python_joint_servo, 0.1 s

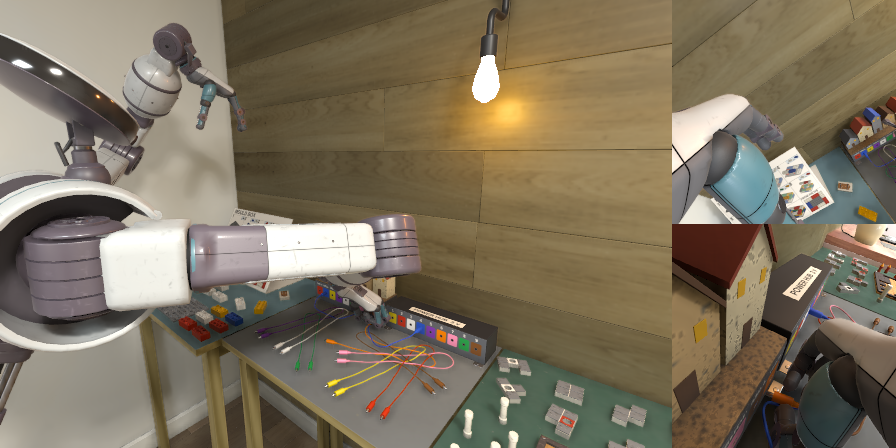R joints 112 29 -112 94 -124 94 -20, 790 -156 3, 27 4 -96, 13 -99 -1, 8, tips 24 38 133, 27 78 135, 8 55 93. L joints 139 54 -55 111 92 -115 55, 544 251 647, 0 0 -100, -100 0 0, 119, tips 21 14 152, 30 -130 154, 6 -130 154. Torso joints 463. Base. Camera -18 -770 570, 71 67 -22, 69 -73 -2
right.servo_j([1.960, 0.502, -1.947, 1.644, -2.165, 1.643, -0.355])
right.gripper.move(0.008)
right.move_thumb(0.024, 0.038, 0.133)
right.move_index(0.027, 0.078, 0.135)
right.move_middle(0.008, 0.055, 0.093)
left.servo_j([2.433, 0.937, -0.969, 1.934, 1.599, -2.011, 0.964])
left.gripper.move(0.119)
left.move_thumb(0.021, 0.014, 0.152)
left.move_index(0.030, -0.130, 0.154)
left.move_middle(0.006, -0.130, 0.154)
torso.move(0.463)
base.move(0.000, 0.000, 0.000)

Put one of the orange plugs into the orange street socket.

right.gripper.move(0.002)
right.move_thumb(0.024, 0.042, 0.133)
right.move_index(0.027, 0.073, 0.135)
right.move_middle(0.008, 0.055, 0.092)
